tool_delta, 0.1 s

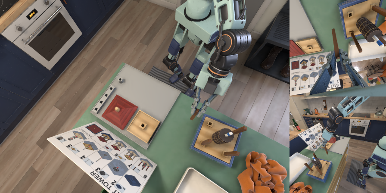R 128 625 173, -24 86 -44, 89 1 -47, 12. Base. Camera 879, -12 93 36, 99 13 0

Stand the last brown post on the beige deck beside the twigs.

R515549493499500499488
